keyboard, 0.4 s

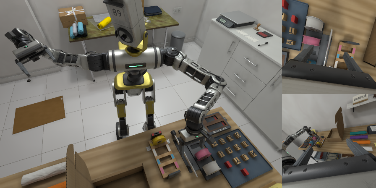R -435 426 531, 67 29 -69, -74 13 -66, 110. L 254 717 279, 11 94 -31, -94 0 -34, 98. Base. Camera 854, 1 75 66, 100 -1 0

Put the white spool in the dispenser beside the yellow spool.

L> d82 f3 s47 k1 z3
